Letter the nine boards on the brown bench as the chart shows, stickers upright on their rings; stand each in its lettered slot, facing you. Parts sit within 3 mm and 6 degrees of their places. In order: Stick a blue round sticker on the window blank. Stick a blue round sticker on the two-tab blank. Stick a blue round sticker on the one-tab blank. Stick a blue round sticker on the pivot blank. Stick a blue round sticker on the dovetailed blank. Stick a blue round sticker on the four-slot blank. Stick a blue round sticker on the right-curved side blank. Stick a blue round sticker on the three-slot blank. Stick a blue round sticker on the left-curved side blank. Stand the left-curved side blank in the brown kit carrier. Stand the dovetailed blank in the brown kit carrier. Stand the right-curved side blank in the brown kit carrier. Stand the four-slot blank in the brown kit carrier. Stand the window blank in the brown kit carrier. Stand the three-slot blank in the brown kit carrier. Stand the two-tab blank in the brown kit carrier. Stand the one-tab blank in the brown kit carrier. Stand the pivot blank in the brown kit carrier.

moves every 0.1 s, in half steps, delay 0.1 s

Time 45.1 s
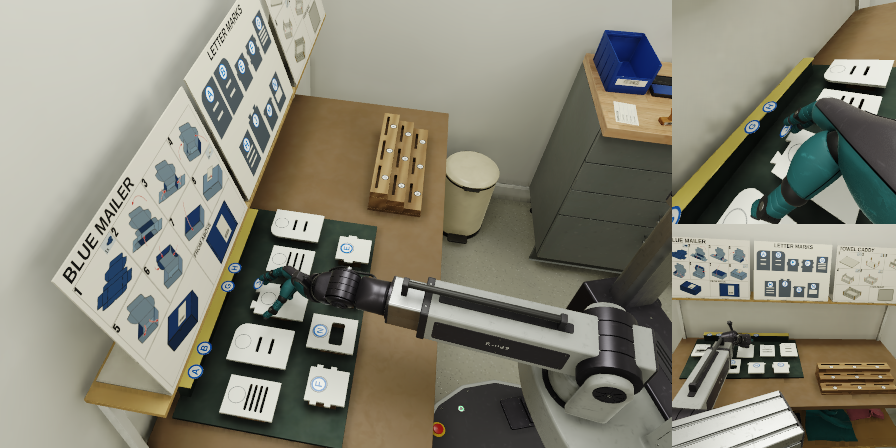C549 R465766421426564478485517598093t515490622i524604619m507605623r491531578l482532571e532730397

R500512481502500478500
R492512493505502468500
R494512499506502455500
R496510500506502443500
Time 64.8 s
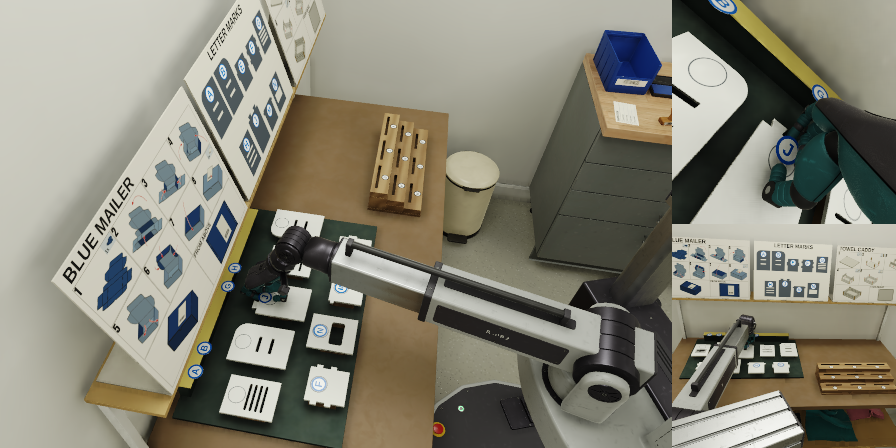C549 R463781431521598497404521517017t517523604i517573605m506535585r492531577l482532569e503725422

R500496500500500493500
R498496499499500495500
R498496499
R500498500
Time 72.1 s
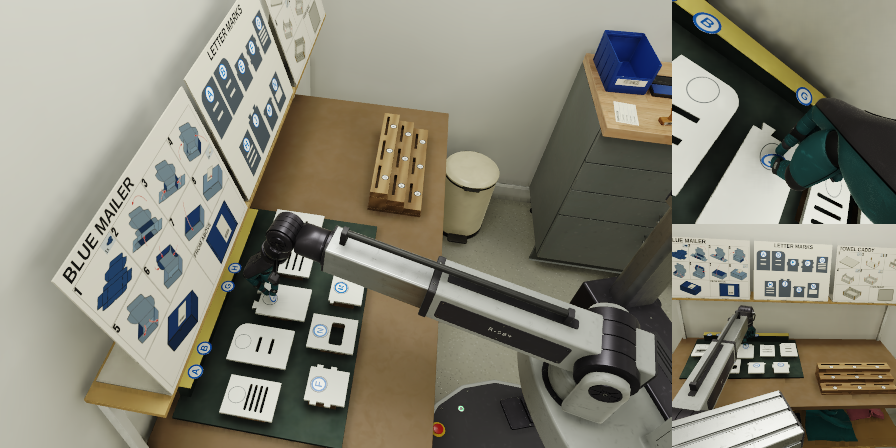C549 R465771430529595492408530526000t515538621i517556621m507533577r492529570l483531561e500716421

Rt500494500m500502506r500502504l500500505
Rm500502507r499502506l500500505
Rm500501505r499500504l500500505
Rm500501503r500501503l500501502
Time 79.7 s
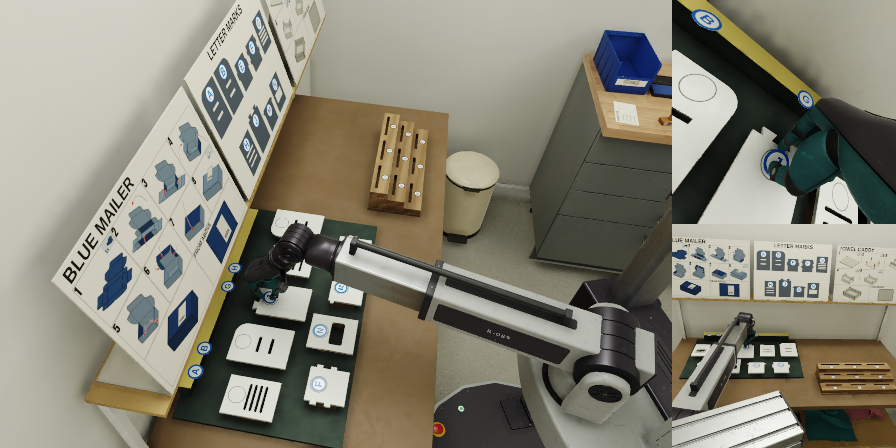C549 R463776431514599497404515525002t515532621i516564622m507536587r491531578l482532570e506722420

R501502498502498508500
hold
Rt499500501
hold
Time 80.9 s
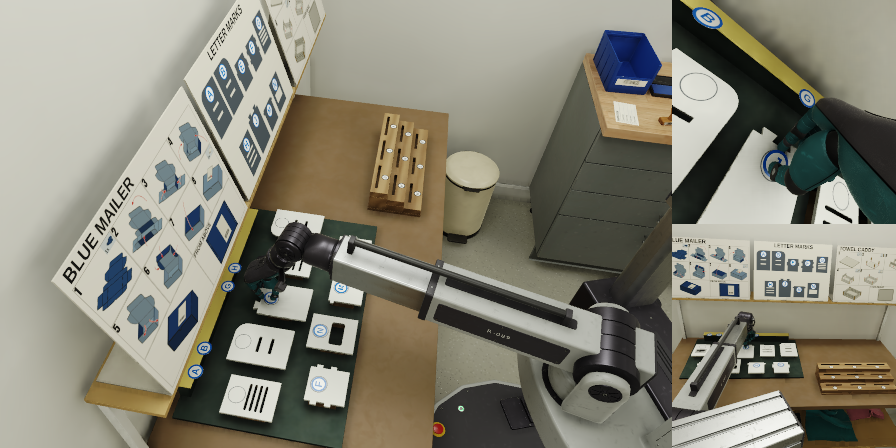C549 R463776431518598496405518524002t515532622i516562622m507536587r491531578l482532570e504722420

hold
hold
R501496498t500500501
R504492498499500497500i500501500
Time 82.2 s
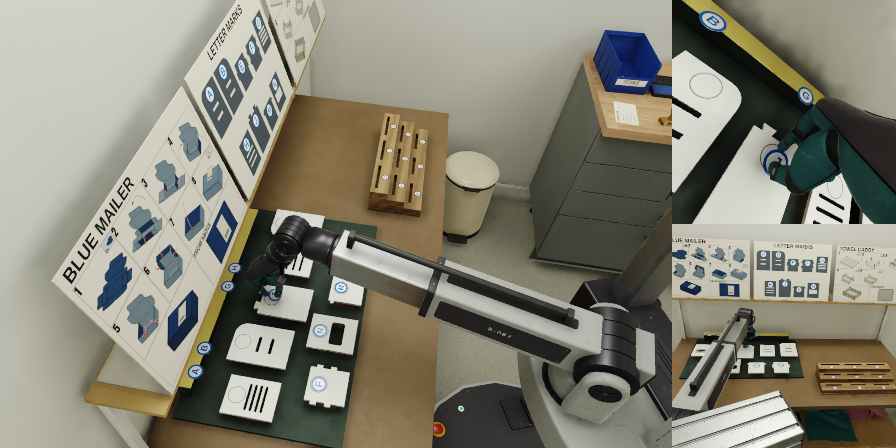C549 R466773430524597494406525524002t515532622i516563622m507536587r491531578l482532570e503717421

hold
hold
R498500499502500508500
R498502499503500514500
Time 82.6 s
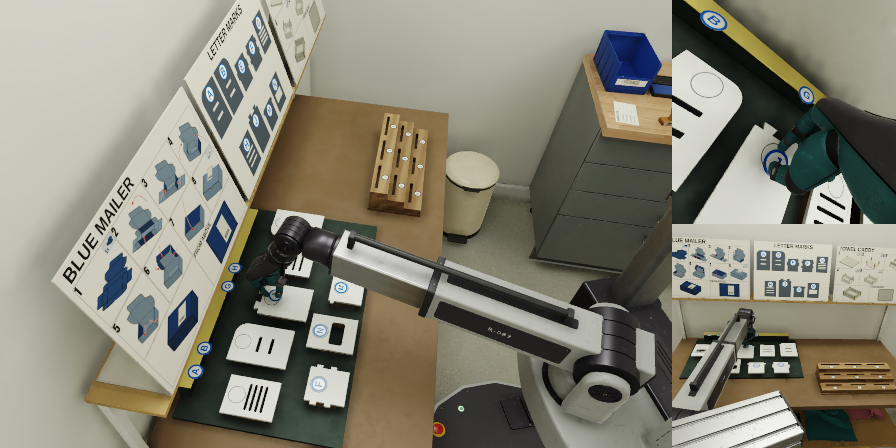C549 R466773430524597495406524524002t515532622i516563622m507536587r491531578l482532570e504718420

R500502500504500516500
R500502500505500519500
R500502500505500519500
R498502499505500519500
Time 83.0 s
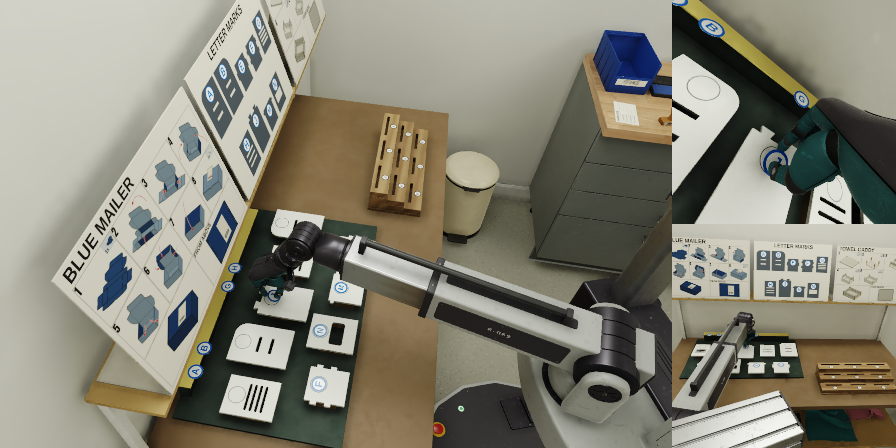C549 R465773430511599498404511524002t515532622i516563622m507536587r491531578l482532570e510720419

R498502499506500518500
R499504497504500516500
R498506499503500511500
R498506499
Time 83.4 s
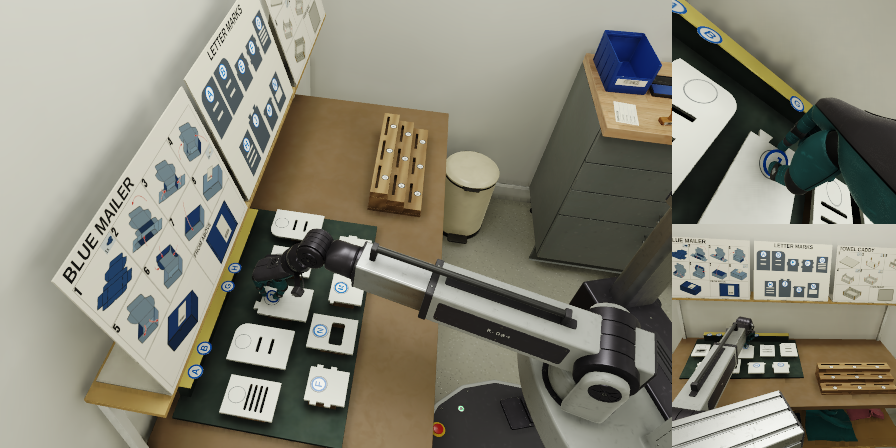C549 R465774430498600501403498525002t515532622i516563622m507536587r491531578l482532570e516723417

R497506501
hold
R497504501
hold
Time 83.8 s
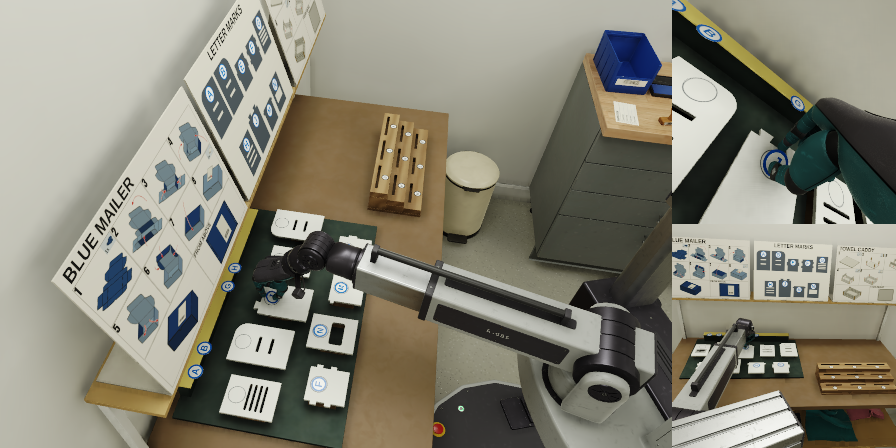C549 R464775430498600501403497525002t515532622i516563622m507536587r491531578l482532570e516725417

R498502499
hold
hold
hold
R500500500500502500500
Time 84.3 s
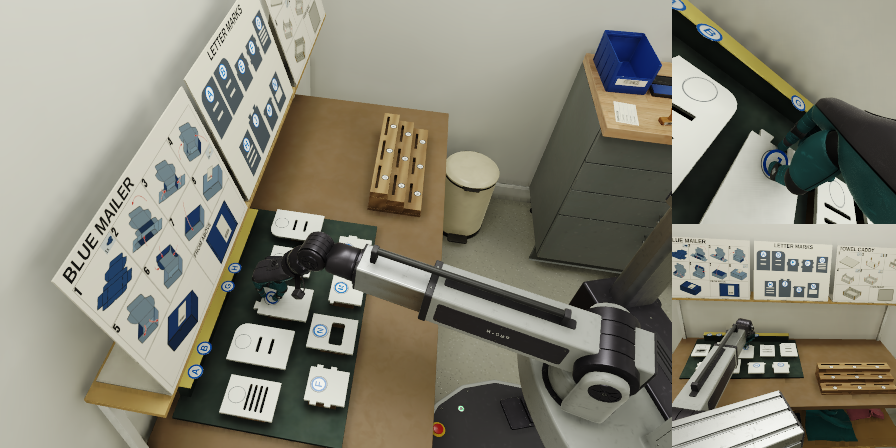C549 R464775430498600501403497525002t515532622i516563622m507536587r491531578l482532570e516725417

R501500503
hold
R500504500
R498506499
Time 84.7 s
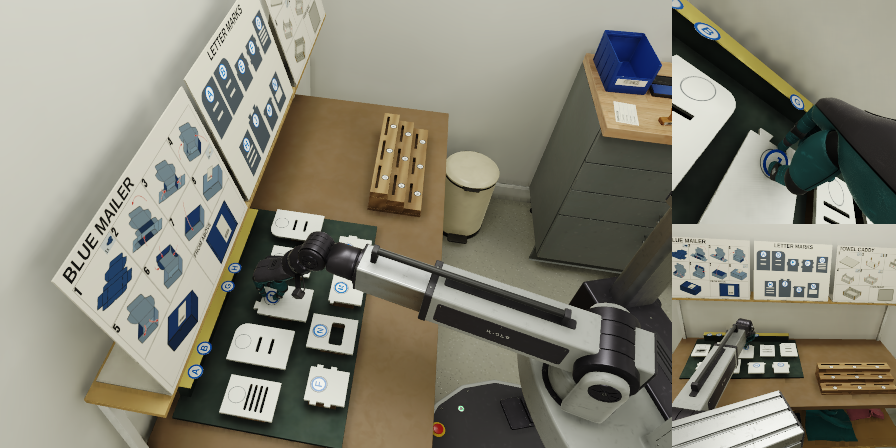C549 R465775430497600501403497525002t515532622i516563622m507536587r491531578l482532570e517725417

hold
R497506501i500499500
hold
R497508501
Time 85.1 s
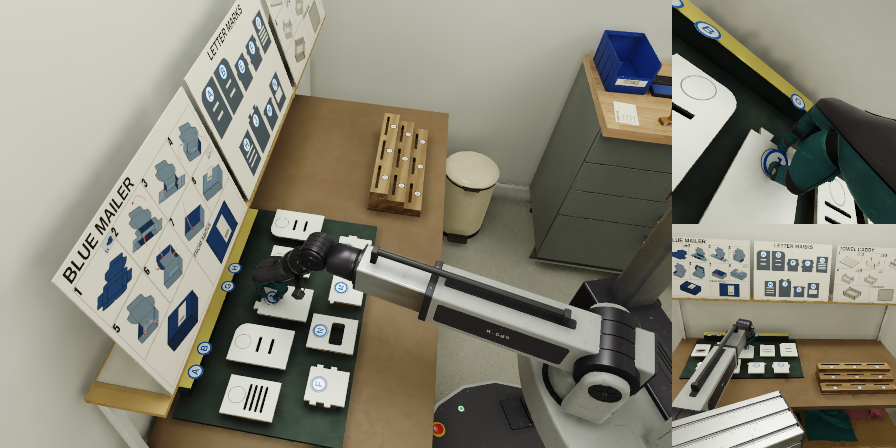C549 R465776430498600501403497525003t515532622i516564622m507536587r491531578l482532570e516726417

R498506499t500500499
R498508499
R498508499
R498510499t501500500
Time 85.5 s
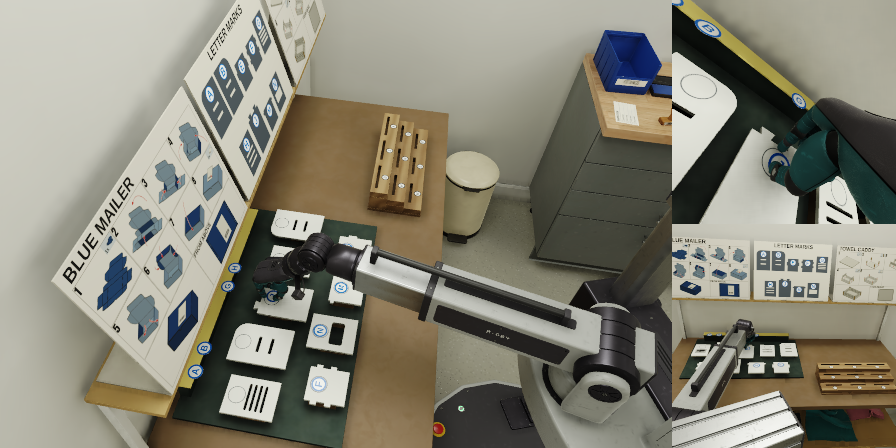C549 R465776430498600501403497525002t515532621i516563622m507536587r491531578l482532570e516726417

Rt501500501
R497510501
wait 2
R497508501t501499501
R498506499
R497506498500496500500t501499501
R498506496500492500500
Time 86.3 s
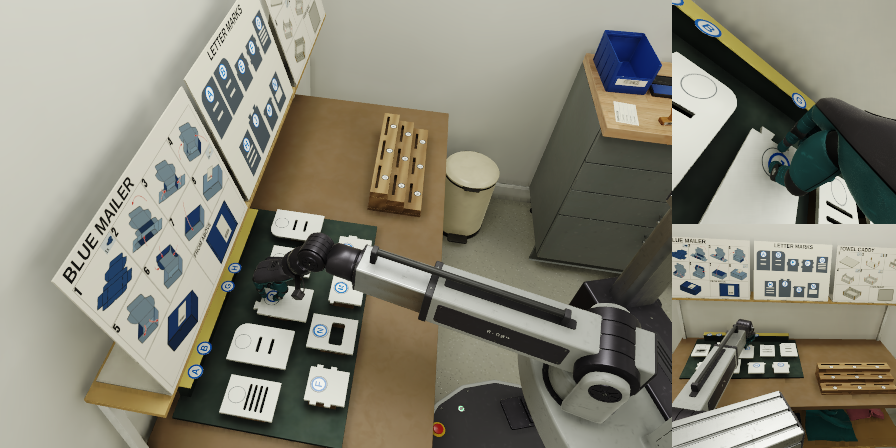C549 R465776430498600501403498525002t515533622i516563622m507536587r491531578l482532570e516726417

R498506496500492500500t502499501
R498506496499492502500
R496506495499490502500
R498506496502490501500
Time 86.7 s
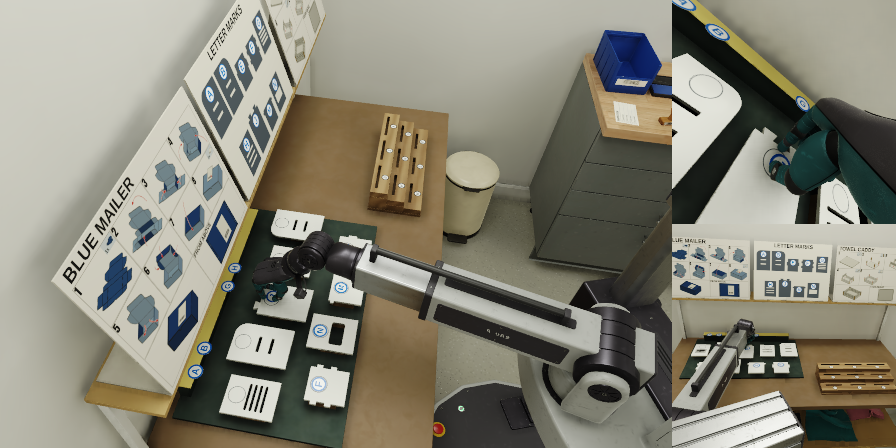C549 R464776430497600501402497519001t515533622i516563622m507536587r491531578l482532570e516726418

hold
R498506499500498500500t501497501
hold
hold
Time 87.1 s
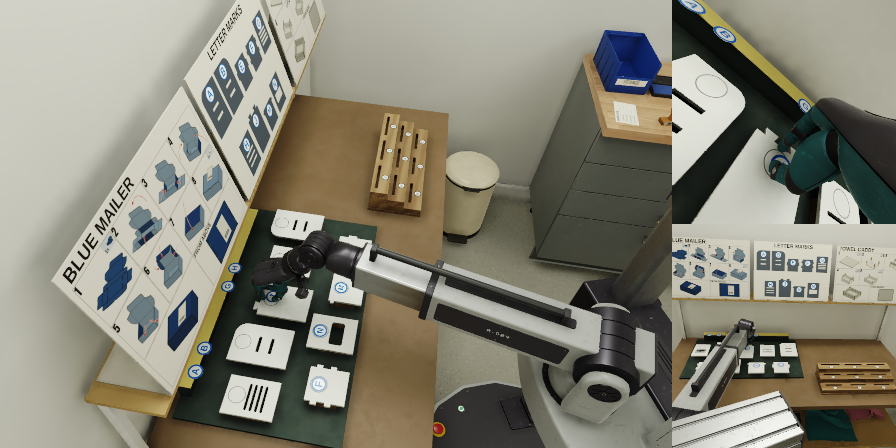C549 R464776429497600501401497515001t515534622i516563622m507536587r491531578l482532570e516726419

R498500499t502496502
R498494499
R500486500500502500500t501497501
R499480502500510500500t499501499
R499484502498524499500
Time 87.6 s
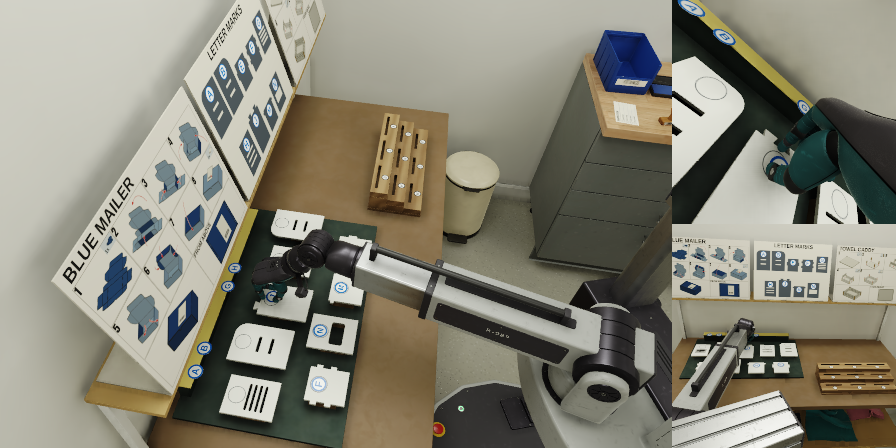C549 R464775429498600501401497516004t517530623i516563622m507536587r491531578l482532570e516725418

R500492500498538499500t499502499
R500498500497548498500
R502500501497550498500
R501500503498552496500
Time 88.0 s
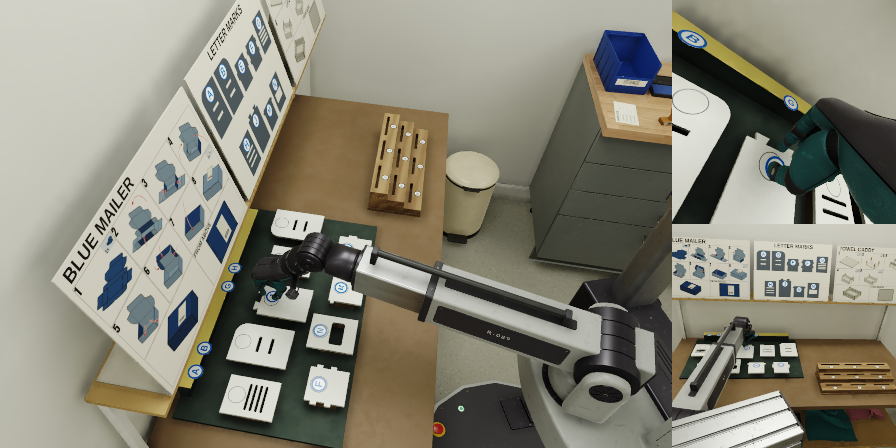C549 R464772430498600499408499540003t516532622i516563622m507536587r491531578l482532570e515722413

R502500501499552497500
R501500503499552497500
R502502501498550496500
R499502502498550496500
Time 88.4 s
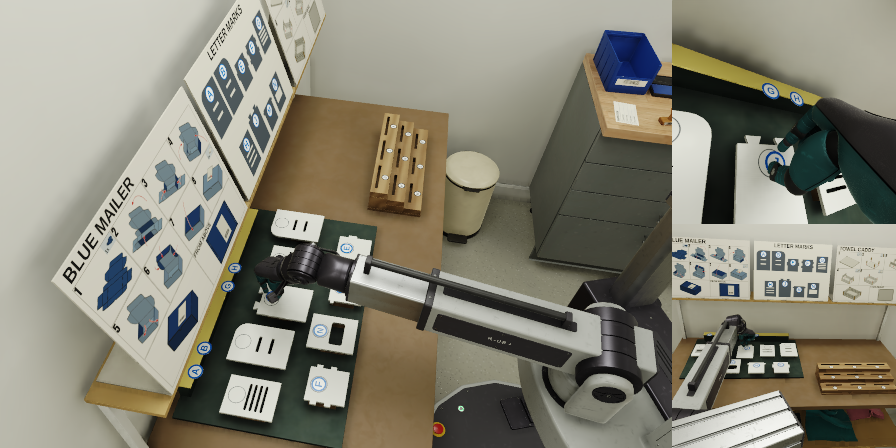C549 R465772430500600498434501575002t515532622i516563622m507536587r491531578l482532570e509722405

R500502500498552496500
R500502500498552496500
R500500500498552496500
R501500503498552496500
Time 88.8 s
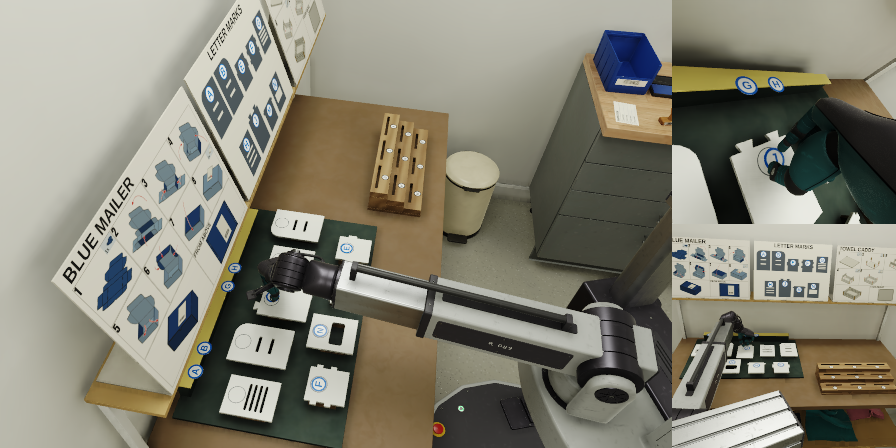C549 R466773430500600496467504594002t515532622i516563622m507536587r491531578l482532570e501721401

R501502503498552496500
R502502501498546496500
R502502501498540496500
R502502501497524498500
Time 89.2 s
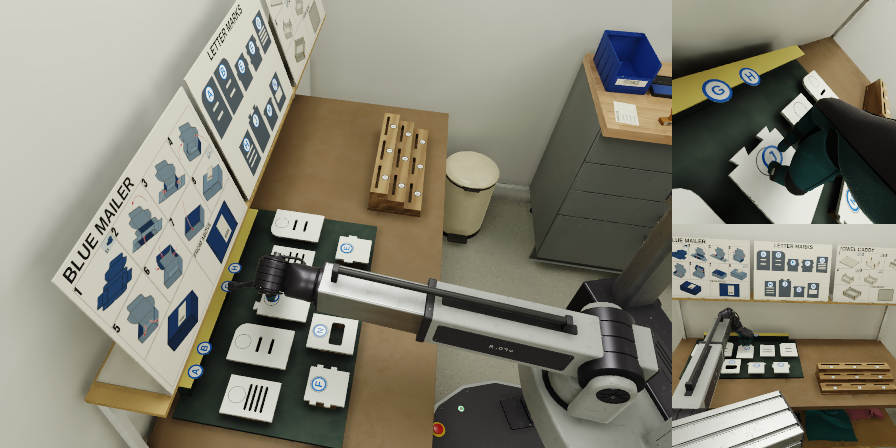C549 R466773431500600494502506600002t515532622i516563622m507536587r491531578l482532570e493721401

hold
hold
R498500499501500498500
hold
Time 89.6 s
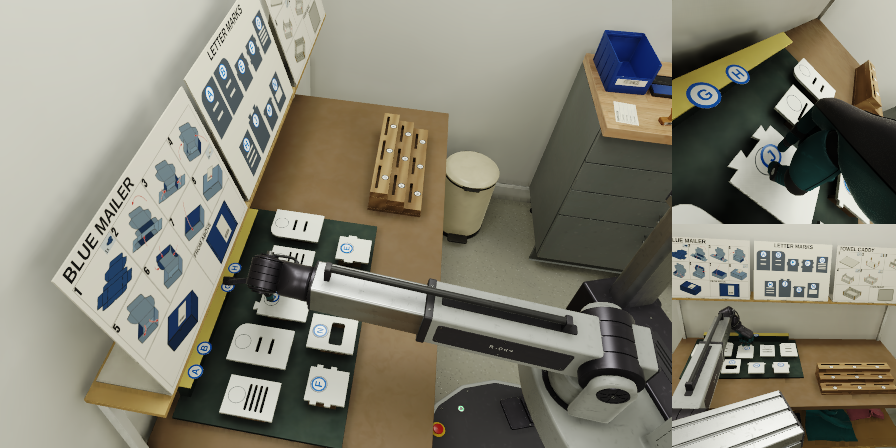C549 R466773431500600493509507599002t515532622i516563622m507536587r491531578l482532570e492721401

hold
hold
Rt499496501i499506501
Rt499483503i499520501
Rt499469502i499532498
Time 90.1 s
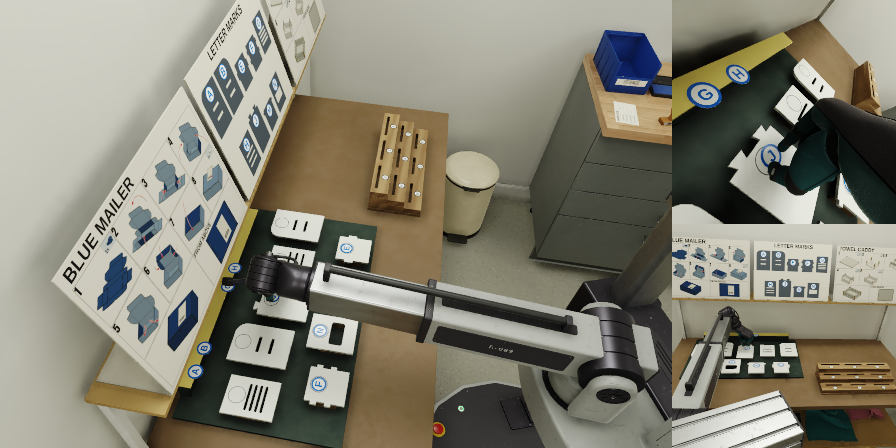C549 R466773431501600493510507599004t515531622i515564622m507536587r491531578l482532570e491721401

Rt501468499i501532496
Rt501475497i501521496
Rt500486497
hold
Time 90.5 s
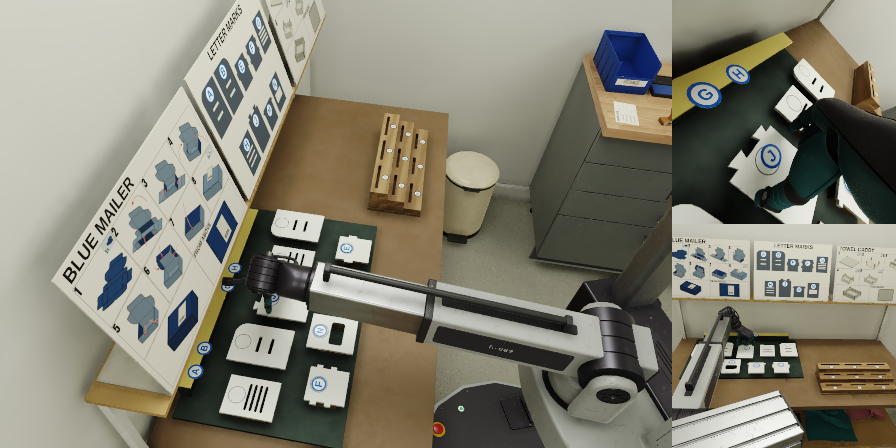C549 R466773431501600493510507599060t515494623i516602619m507536587r491531578l482532570e491721401

hold
R500504500t500501500i500498501
R499508502t500505500i500495502
R499508502497500501500t500509500i500492502
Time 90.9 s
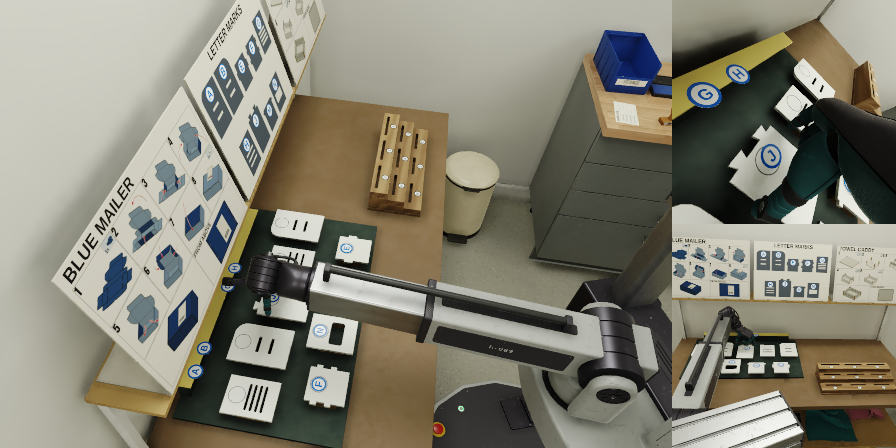C549 R466773431501600493510507599063t515491622i516602619m507536587r491531578l482532570e491721401

R500508500t500510500i499491502
R500510500t500509499i499491500
R498510499t500510493i500491495
R498508499t500511487i500491490
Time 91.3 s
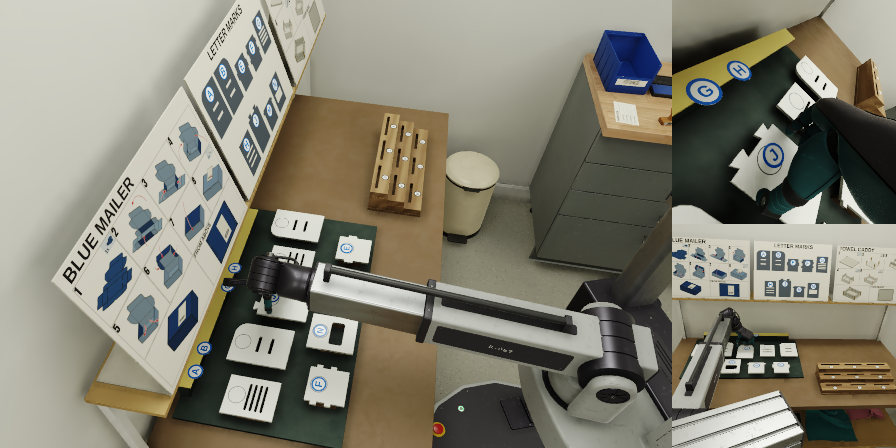C549 R466775431500600492510508599045t515503621i515590621m507536587r491531578l482532570e492723402

R498508499t500510487i501491486
R500508500t500505492i501493490
R500508500t501506496i501496494
R500508500498500499500t500503499i500498500
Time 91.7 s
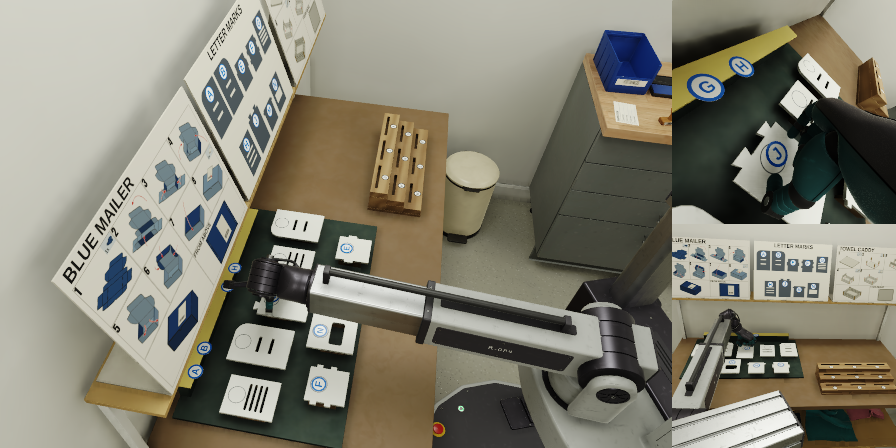C549 R467777431500600492510508599028t515515608i516579607m507536587r491531578l482532570e492724401

R498508499t501510498i501491498m500499497r500499497l501500498
R497506501t500501499i500499499m499500500r500500499l500500501
Rt501507498i501494497m500500499r500500498l501500500
R500500500t500497500i499504500m500501502r500500501l500500502
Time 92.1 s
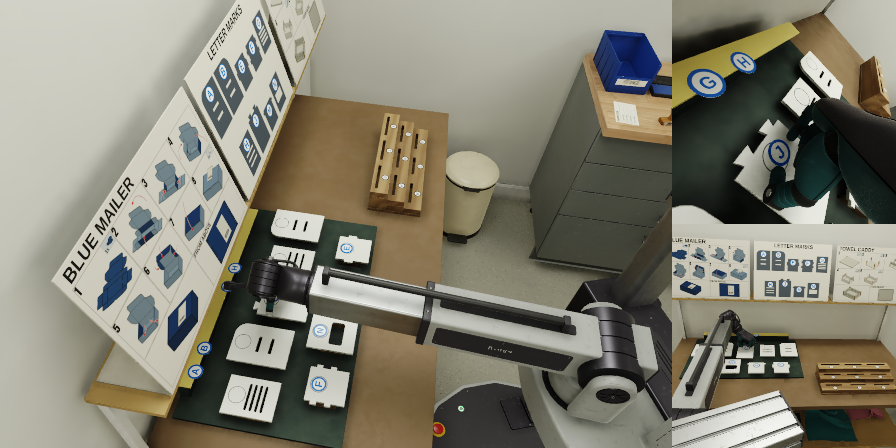C549 R466779431501600491510509599019t516521606i517574605m506536586r492531577l482532570e491725402

hold
hold
Ri500501500
R500502500499500502500
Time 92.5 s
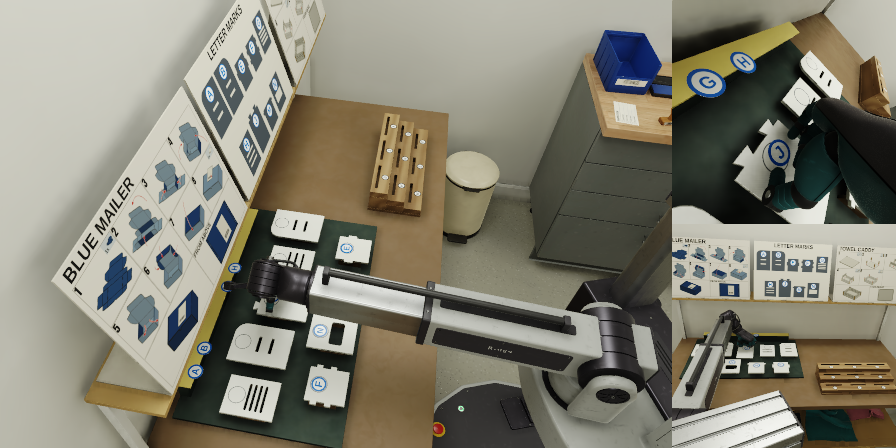C549 R466779431501600491510509599022t516519606i516577605m506536587r492531579l482532571e491725402

R499504502
R501506503497500501500
R501506503
R502506501
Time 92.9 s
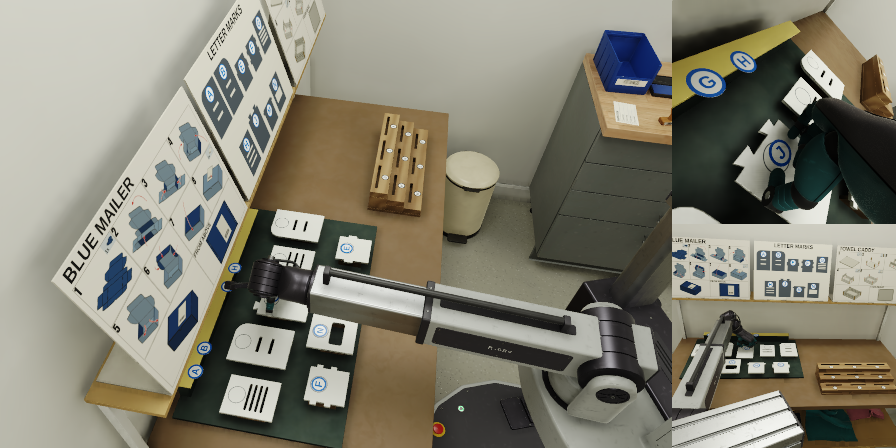C549 R467779431500600490510510599023t516519606i516577605m506536587r492531579l482532571e492726402

R500506500
R500504500
R500506500
hold
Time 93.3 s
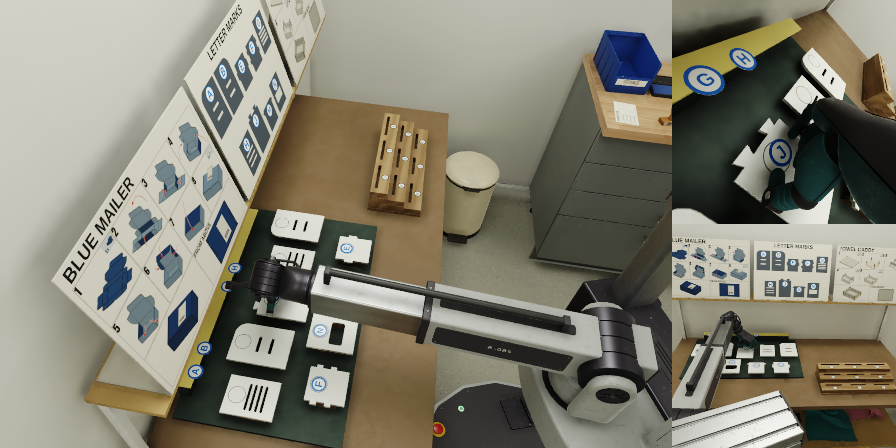C549 R467780431500599490510510599023t516519606i517577605m506536587r492531579l482532571e492726403

hold
R499504497
R498504496500500500500i499501501
R497504493503500499500i499501501
R497504493503500499500
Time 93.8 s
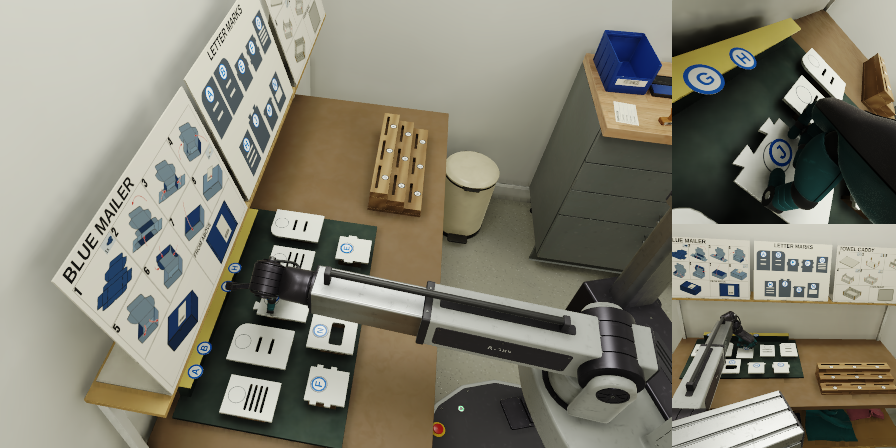C549 R467780431500600490509510599023t516519606i516577604m506536587r492531579l482532571e492726402

R499504495503500499500
R499506497504500500500
R498506499505500499500
R498508499505500499500
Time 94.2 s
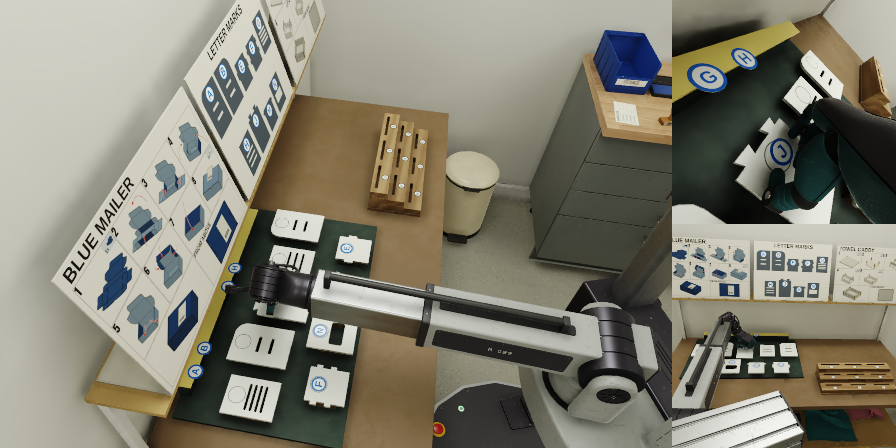C549 R467780431500600494509506599023t516519606i516578605m506536587r492531579l482532571e492727400

hold
Ri499500502
hold
Rt501503499i500497501
R498506499t501504498i501495500
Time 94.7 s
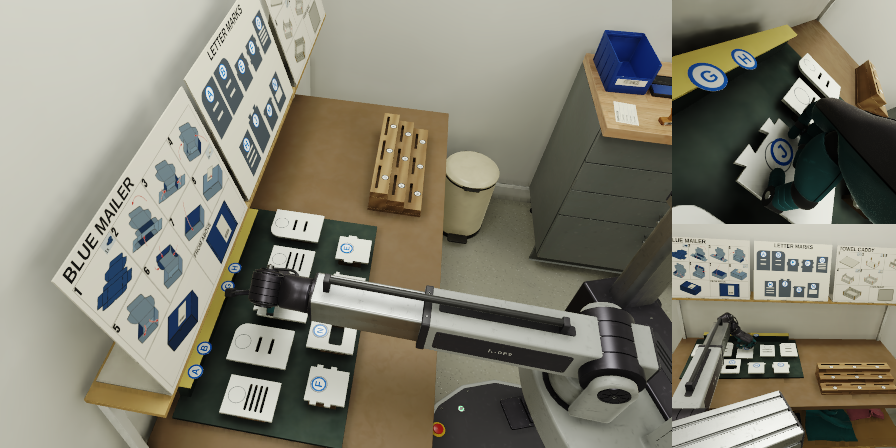C549 R467781431500600497509503600023t516519606i516577605m506536587r492531579l482532571e492728399

Rt501504498
Rt500502499i500498500
Rt500502500i500497500m500499498r500500498l501500499
Rt500505499i500495499m500498496r500499496l501499497
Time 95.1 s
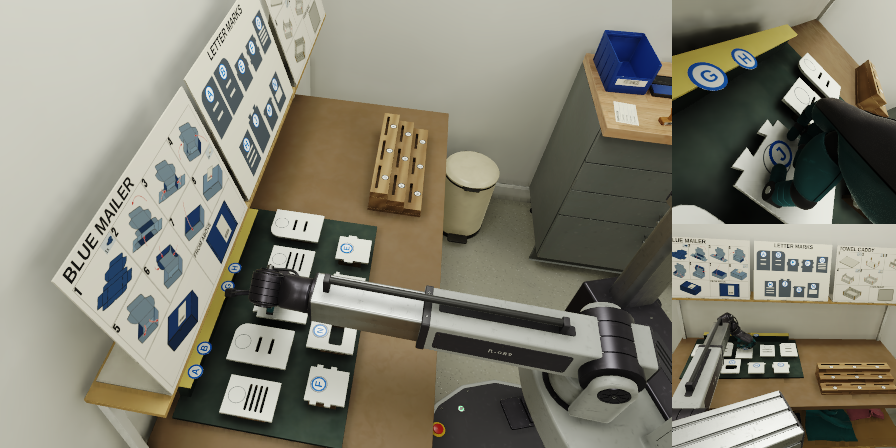C549 R467781431500600497509503600017t517523604i517573604m506536587r492531579l482532571e492728399

Rm500498496r500499496l502499496
Rt500504499i500496500m500498496r500499496l502499496
Rt500497501i499502502m500501503r500501502l500501502
Rm500501503
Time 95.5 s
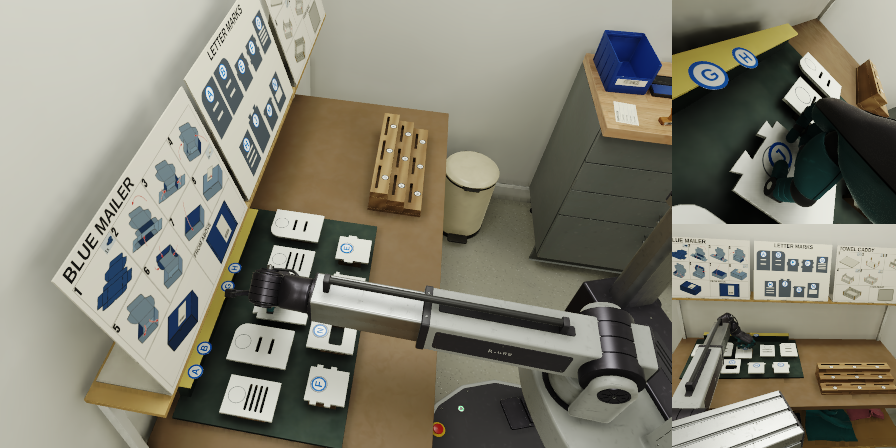C549 R467781431500600497509503599008t517528603i518569603m506534582r492530575l483531566e492728399

Ri499504503l500501503
Ri499504503m500501502l500501502
Ri499505503l500501502
Rm500501501
hold
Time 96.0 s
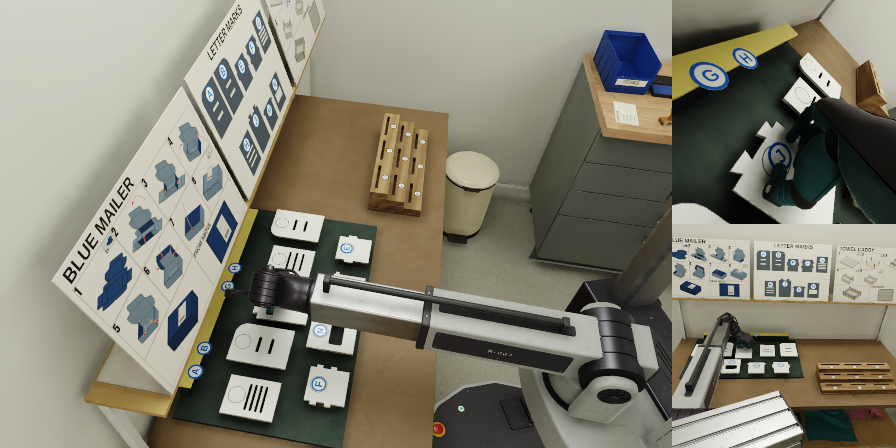C549 R467781430500600497509503600013t517524604i517569605m507536586r492532578l482532570e492728399

Ri499505502
Ri499506503
R499504502497500501500
R499504502493500500500
R500504504i499506502
R500504507496500500500
R499506509
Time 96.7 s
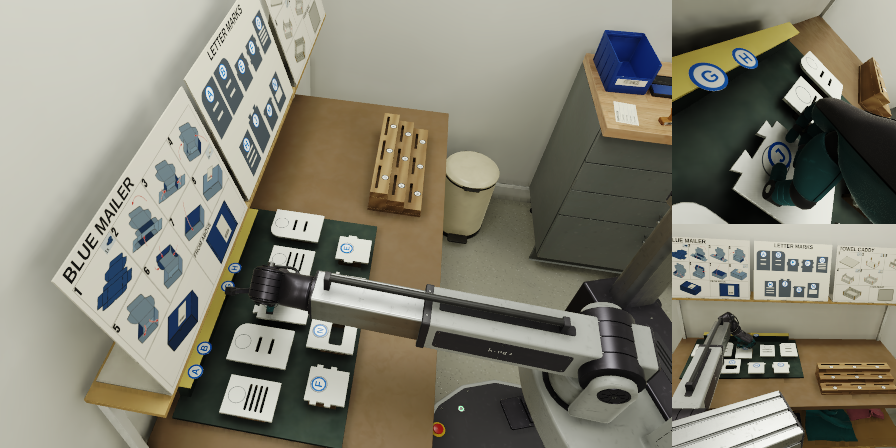C549 R467780430500600494509506599014t517524604i517570605m507536587r492532578l482532570e492727400

R499506509
R500506507
R501506510i498506502
hold
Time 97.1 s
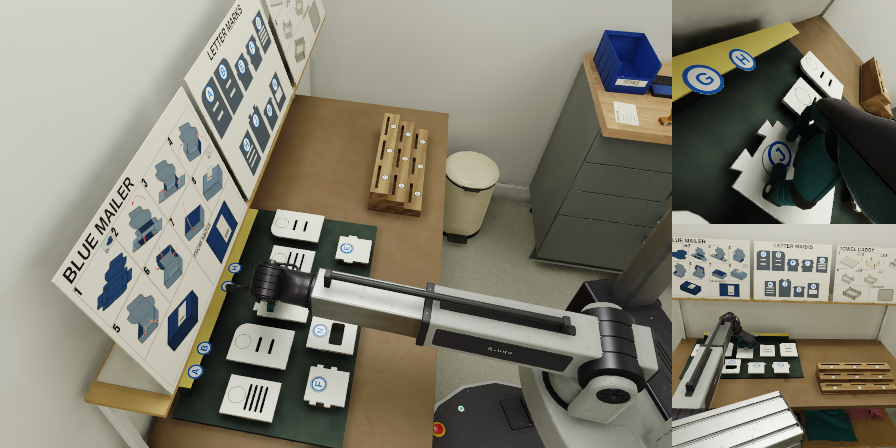C549 R467780432500600493509507599014t517524604i517571605m507536587r492532578l482532570e492727402

hold
hold
R499498502
R499494502t500498500i499507502
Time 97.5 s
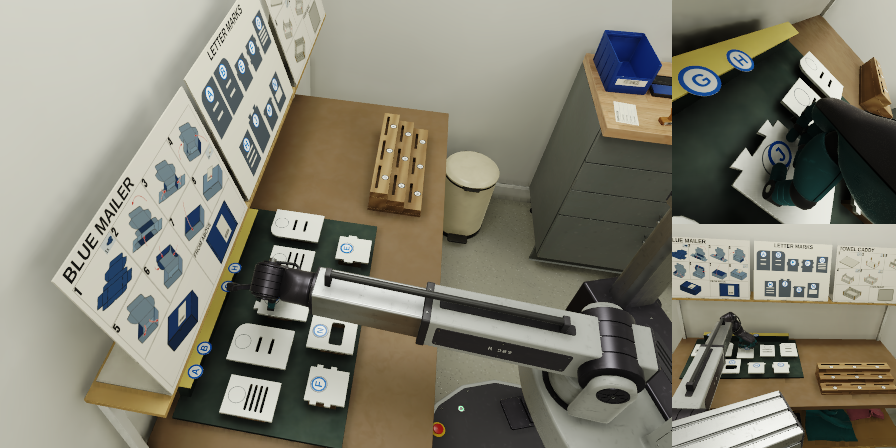C549 R467780433500600493509507599014t517524604i517571605m507536587r492532578l482532570e493727402

R498494496t499495501i498509501
R498498492503500499500t499495502i499505500
R497500489i500500498
R497500489503500499500i501496498
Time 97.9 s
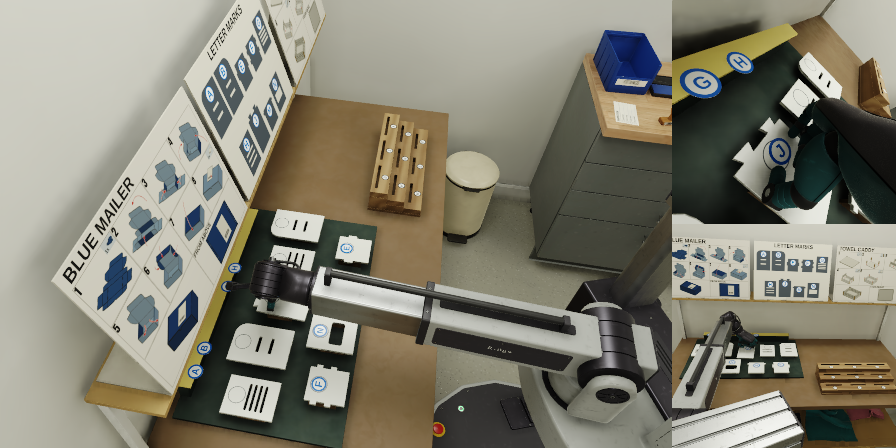C549 R467779432500600494509506599023t516520605i516581607m507536587r492532578l482532570e492726402

R497500489504498500500
R498502492
R499502495503500499500
R498504499
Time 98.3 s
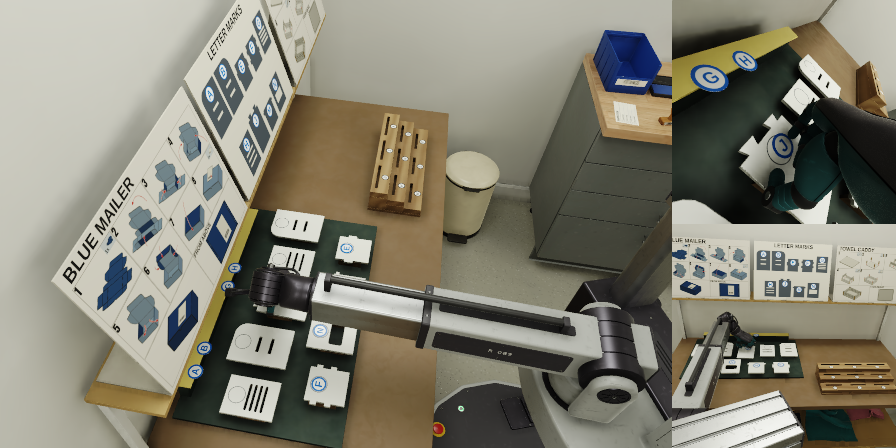C549 R467780430500600497508503600023t516519606i517577605m507536587r492532578l482532570e492727398

hold
hold
hold
hold
R500502500500502500500
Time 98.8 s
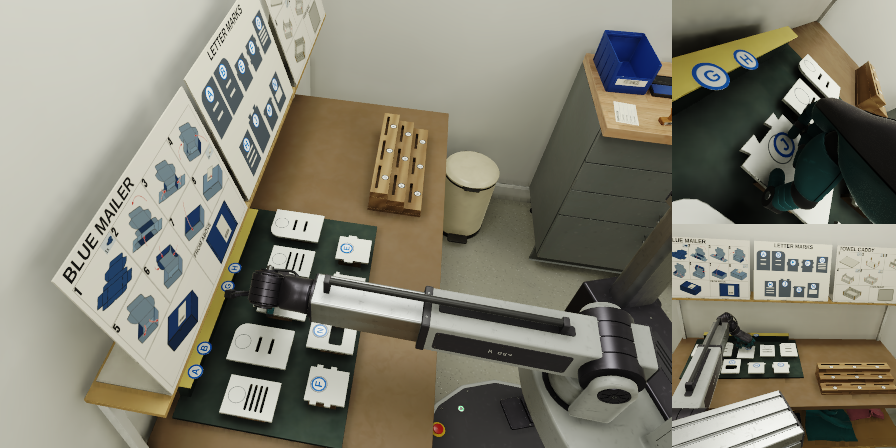C549 R467780430500600497509503600023t516519606i517577605m507536587r492532578l482532570e492728398

R499502502500504500500
R498504503501504498500
R500504504501504498500
R500504504498504499500
